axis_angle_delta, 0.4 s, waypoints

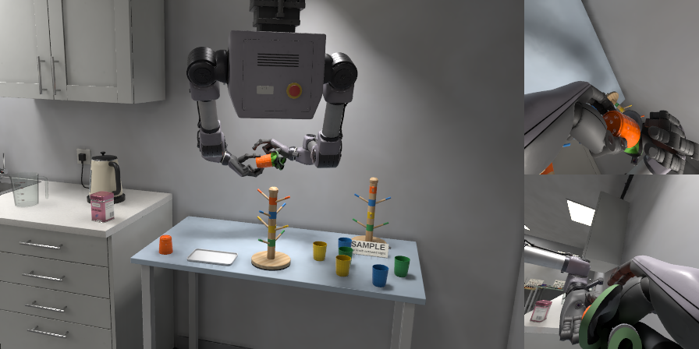R 559 -19 1193, 7 88 -47, 48 39 79, 51, tips 16 16 124, 24 82 125, 5 82 125, -11 40 66, -27 38 60. L 541 -23 1158, -23 -94 26, -21 31 93, 42, tips 18 -15 125, 23 -73 126, 5 -72 125, -12 -43 56, -28 -40 51. Base. Camera -1498 201 1568, 97 -11 -22, -11 -99 3

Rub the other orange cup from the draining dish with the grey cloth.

right position: 2.2 -0.6 -2.5; rotation: 0.24 0.95 -0.19 45.0; gripper: 3.9; thumb: -0.1 0.5 0.0; index: 0.0 0.0 0.0; middle: 0.0 0.0 0.0; ring: 0.0 0.0 -0.1; little: 0.0 0.0 -0.1
left position: -0.2 -0.5 0.0; rotation: -0.24 -0.96 0.18 16.1; gripper: 2.8; thumb: 0.0 -3.3 -0.8; index: -0.1 1.5 -0.3; middle: 0.0 1.3 -0.4; ring: 0.0 0.0 0.0; little: 0.0 0.0 0.0
